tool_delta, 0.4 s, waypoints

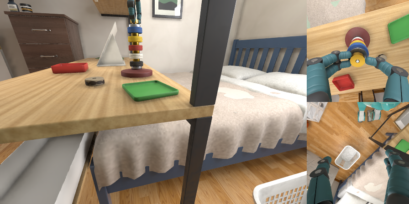R 270 -255 20, 0 100 0, -83 0 56, 126, tips 0 -75 146, 12 74 147, -12 74 147. L -74 -91 574, -1 100 -1, -4 -1 -100, 28, tips 0 24 129, 12 -22 130, -12 -21 131. Base. Head 34 23. Camera 109, 0 39 92, 100 0 0

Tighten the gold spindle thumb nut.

R500500500 L500500500500500390507t500503500i500496500m500495500 B500500500 E499500
